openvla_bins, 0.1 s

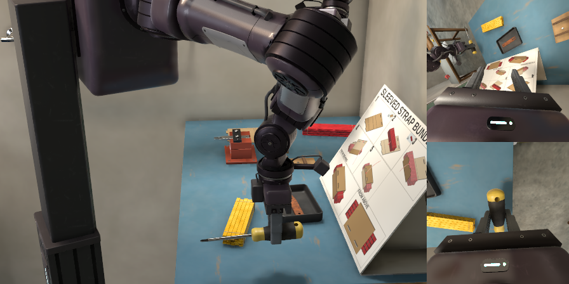R 121 178 1119, 4 91 40, 3 40 -92, 33. L 271 -189 1371, -20 96 -17, 45 25 86, 62. Base. Camera 707, -2 -92 -40

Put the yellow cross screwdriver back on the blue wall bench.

128 137 132 128 127 130 2 128 128 128 128 128 128 144 128 128 128
